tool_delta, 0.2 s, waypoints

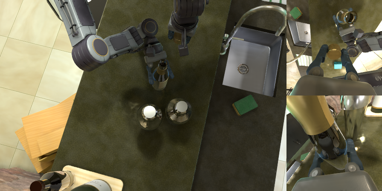R 53 915 279, 27 35 -90, -96 -1 -29, 58. L 98 732 351, -1 100 1, -95 -1 31, 32. Base. Camera 1053, -1 97 23, 100 1 0

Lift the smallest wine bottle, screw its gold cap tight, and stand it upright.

R497441489498500502491 L505469502501500480469 B500500500
